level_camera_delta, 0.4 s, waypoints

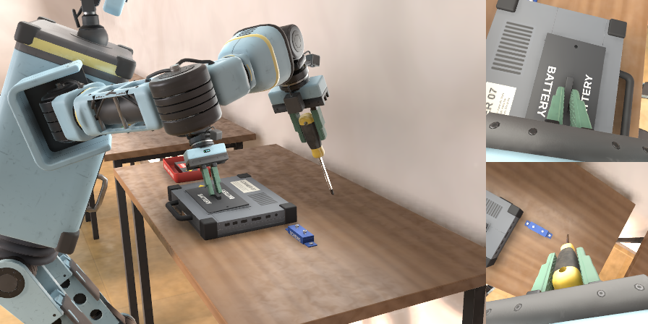R 134 301 1223, 31 93 19, 88 -20 -43, 33. L -101 519 1526, 23 87 -44, -92 5 -38, 11. Base. Camera 584, -1 28 96, 100 5 0

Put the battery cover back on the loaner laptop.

R500500500500500500467 L500503500497500504489 B500500500
